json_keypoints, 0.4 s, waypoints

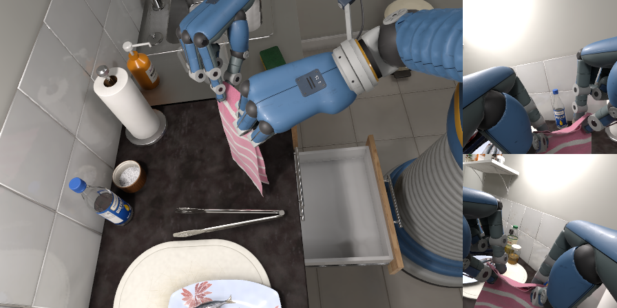R 788 19 1208, 14 49 -86, 73 53 42, 0, tips 24 51 197, 32 75 198, 11 73 101, -19 69 89. L 732 104 1207, 55 -13 -82, -76 -48 -44, 0, tips 23 -52 196, 33 -74 197, 11 -72 101, -19 -69 90. Camera 645 490 1774, 18 -48 -86, -98 0 -20
{"right": {"points": [771.4, -40.3, 1310.8, 780.8, 13.3, 1203.4, 795.4, 23.9, 1211.8], "thumb": [24.2, 50.9, 196.5], "index": [32.1, 74.5, 197.7], "middle": [10.7, 72.6, 101.3], "ring": [-19.3, 69.1, 89.3]}, "left": {"points": [665.5, 119.6, 1306.0, 724.2, 99.7, 1202.7, 739.4, 109.3, 1211.5], "thumb": [22.8, -51.8, 196.2], "index": [32.6, -73.8, 197.4], "middle": [11.2, -72.5, 101.3], "ring": [-18.9, -69.1, 89.9]}}

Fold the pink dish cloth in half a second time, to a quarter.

{"right": {"points": [798.6, -6.4, 1317.4, 788.1, 40.6, 1207.0, 798.0, 56.3, 1214.6], "thumb": [29.1, 76.4, 188.3], "index": [36.9, 49.4, 185.7], "middle": [10.8, 72.5, 100.9], "ring": [-19.0, 69.8, 88.6]}, "left": {"points": [641.8, 96.0, 1311.4, 699.6, 95.9, 1205.8, 710.2, 111.0, 1213.4], "thumb": [28.9, -77.2, 188.3], "index": [36.8, -49.4, 185.3], "middle": [11.2, -72.5, 101.0], "ring": [-19.0, -68.9, 89.2]}}
